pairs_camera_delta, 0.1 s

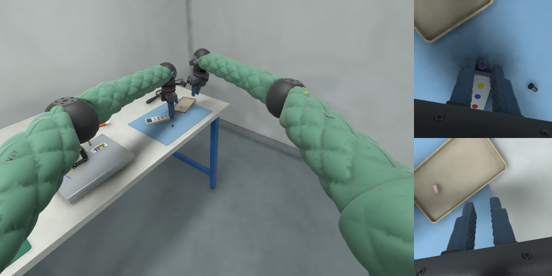R -64 -247 1089, -21 60 77, 71 -45 54, 19. L -183 -134 1027, -1 78 63, 43 57 -70, 20. Camera 581, 0 -77 -63

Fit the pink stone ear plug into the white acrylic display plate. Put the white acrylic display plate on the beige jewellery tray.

R: position x=+0 y=+0 z=+0 | L: position x=-7 y=-1 z=-4 rotation rx=+0.9 ry=+0.9 rz=-1.1 grip=+3
